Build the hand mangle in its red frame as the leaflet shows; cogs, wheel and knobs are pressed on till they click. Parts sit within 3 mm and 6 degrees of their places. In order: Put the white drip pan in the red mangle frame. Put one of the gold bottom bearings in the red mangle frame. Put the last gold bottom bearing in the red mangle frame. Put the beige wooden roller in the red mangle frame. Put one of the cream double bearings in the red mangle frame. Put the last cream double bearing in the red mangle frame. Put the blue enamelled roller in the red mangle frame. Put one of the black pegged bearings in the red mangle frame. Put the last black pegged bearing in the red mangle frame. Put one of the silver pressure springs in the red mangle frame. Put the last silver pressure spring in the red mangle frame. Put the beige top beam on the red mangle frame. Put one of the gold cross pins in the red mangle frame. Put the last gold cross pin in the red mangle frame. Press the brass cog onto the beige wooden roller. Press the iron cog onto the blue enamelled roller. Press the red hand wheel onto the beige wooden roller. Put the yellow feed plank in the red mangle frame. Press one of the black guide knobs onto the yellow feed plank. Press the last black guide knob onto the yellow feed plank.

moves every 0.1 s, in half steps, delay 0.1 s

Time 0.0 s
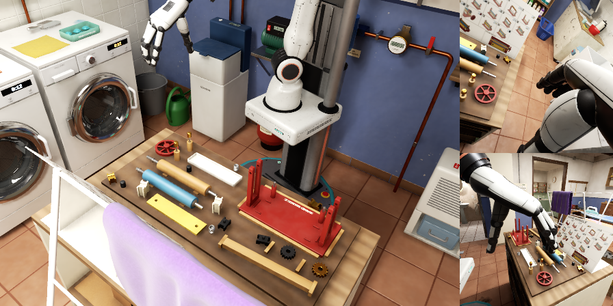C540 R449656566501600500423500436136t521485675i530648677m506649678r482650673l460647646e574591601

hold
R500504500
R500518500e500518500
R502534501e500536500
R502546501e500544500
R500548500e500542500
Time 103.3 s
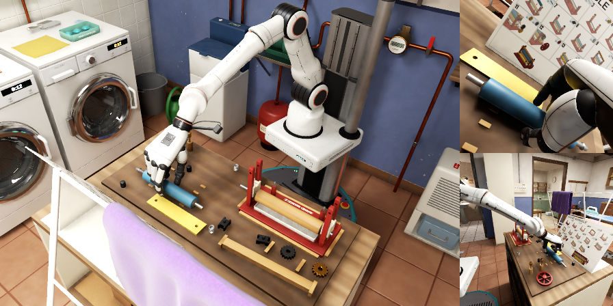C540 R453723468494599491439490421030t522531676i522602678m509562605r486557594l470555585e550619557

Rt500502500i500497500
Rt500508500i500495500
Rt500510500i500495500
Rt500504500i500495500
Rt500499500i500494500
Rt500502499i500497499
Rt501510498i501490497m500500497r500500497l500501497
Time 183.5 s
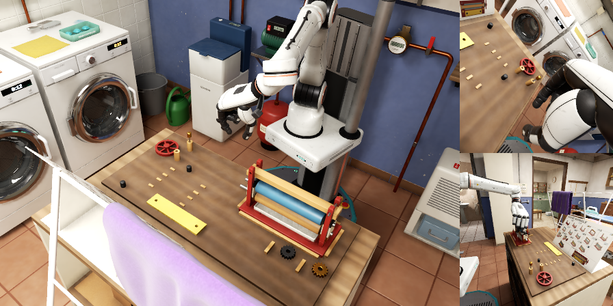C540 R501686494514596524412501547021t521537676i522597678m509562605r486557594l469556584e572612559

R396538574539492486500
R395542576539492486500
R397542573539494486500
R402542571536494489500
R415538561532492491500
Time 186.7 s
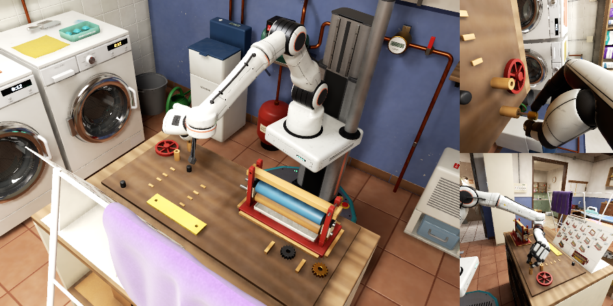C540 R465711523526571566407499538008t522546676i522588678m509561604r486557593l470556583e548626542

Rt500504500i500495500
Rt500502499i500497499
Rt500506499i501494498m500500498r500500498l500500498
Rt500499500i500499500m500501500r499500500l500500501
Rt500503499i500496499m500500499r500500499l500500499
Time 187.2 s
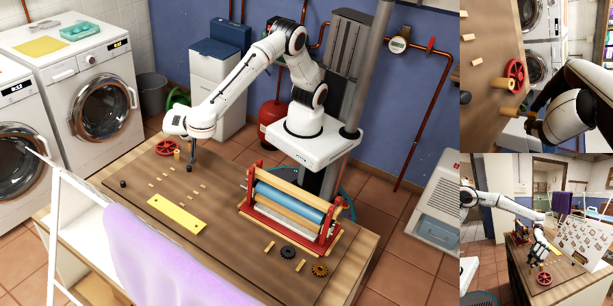C540 R465711523526571566407499538002t521549676i523583677m509562604r486557593l470556583e548626542

Rt501506498i501493498m500500495r500500496l501501496
Rl501501496
Rm500500495r500500496l501501496
Rm500500496r500501496l501501497
Rt501510497i502491497m500500496r500501496l500501497
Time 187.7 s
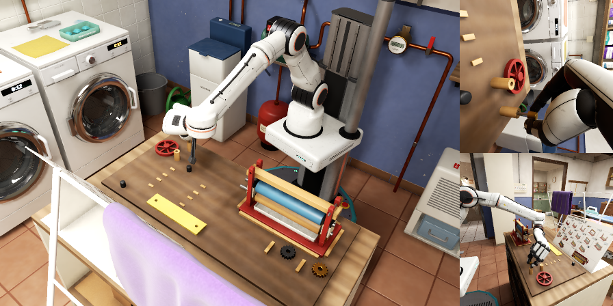C540 R465711523526571566407499538002t522549676i523581677m509562599r486557588l470557579e548626542

Rt501515495i502486495m500500496r500501496l500501497
Rt501515496i502485495m500500496r500501496l500501497
Rt501515496m500500496r500501496l500501497
Rm500500496l500501497
Rm500501496r499502498
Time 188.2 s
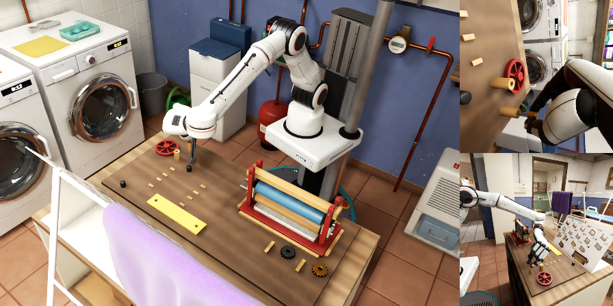C540 R465711523526571566407499538001t522550676i523581677m509563592r486559582l469559574e548626542

hold
R502488501
R502470501r500502499
R502458501498500499500
R502456501
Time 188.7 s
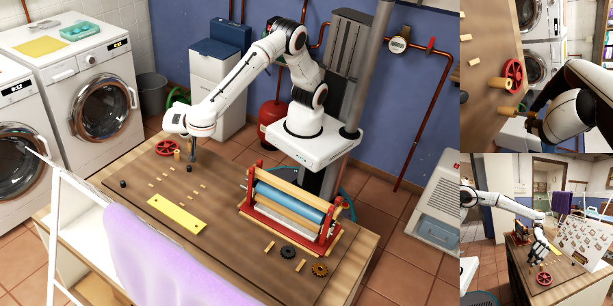C540 R465707522526571565407499538001t522550676i523581678m509564589r486561580l469559572e549625543

R506460500499500502500
R514466496495502503500
R533468486485502508500
R555468473474500517500
R575466465465500525500
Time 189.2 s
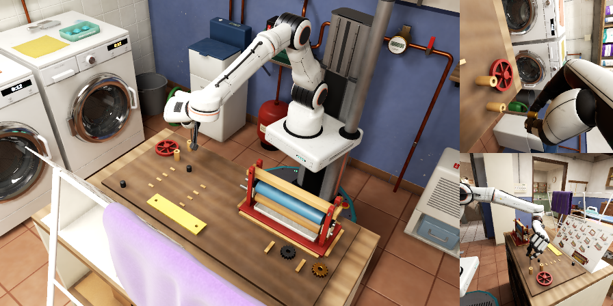C540 R470698519523577559408498539001t522550676i523581678m509564589r486562580l469559572e557619549

R588468460457502529500
R596470456453502530500
R596474456454502532500
R596478456454502532500
R593484456455502530500
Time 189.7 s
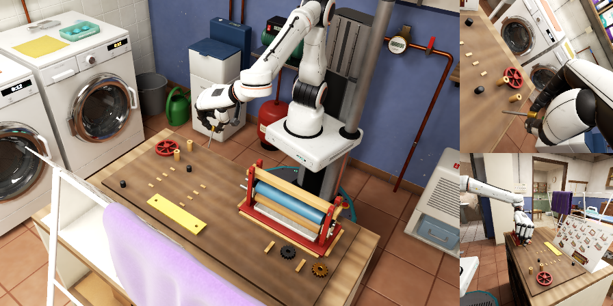C540 R493692506497597524410487542001t521550676i523581678m509564589r486562580l469559572e579609571

R596488456455502530500
R595494458455502530500
R595498458455500530500
R596500456457500531500
R595504455458502530500
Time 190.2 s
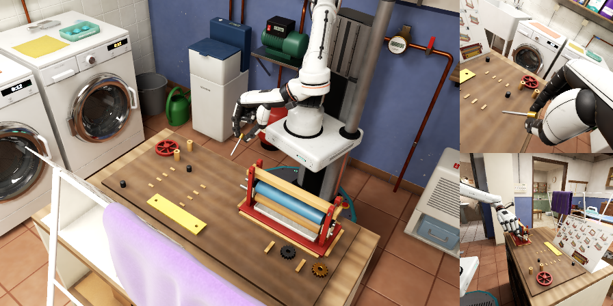C540 R517689491465592483416478550001t521550676i523581678m509564589r486562580l469559572e584609588

R590508454461502530500
R579508457465500528500
R564506466470500522500
R541504477480498514500
R516502490
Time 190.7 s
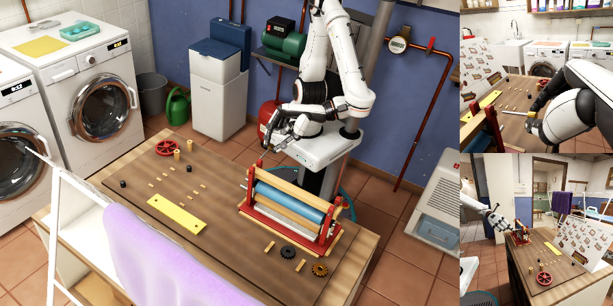C540 R537690479443570457424474559001t521550676i523581678m509564589r486562580l469559572e583609580

hold
hold
hold
hold
Rt503515495
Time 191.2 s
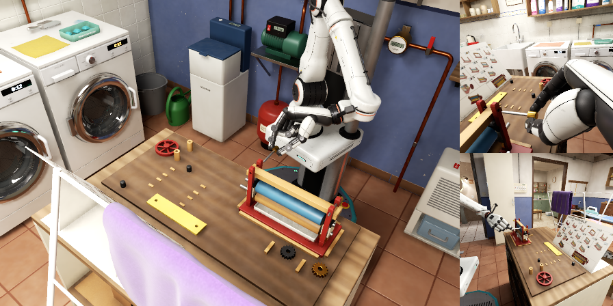C540 R538690478443568455423474558001t521550676i523581678m509564589r486562580l469559572e583609580

hold
hold
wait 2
R496500502
hold
hold
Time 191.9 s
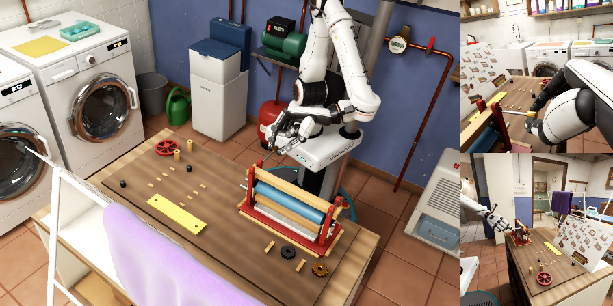C540 R538690478443568455423474558001t522550676i523581678m509564589r486562580l469559572e583609580

hold
R496502499495502503500
R494506495492504506500
R494506495
R495500496
